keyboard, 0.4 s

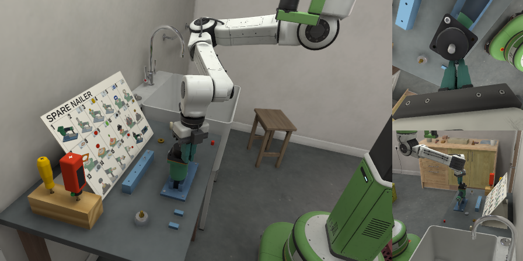R 28 476 617, 0 100 1, 86 0 51, 8. Base. Camera 657, 6 52 85, 99 -11 0

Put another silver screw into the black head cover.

> z15
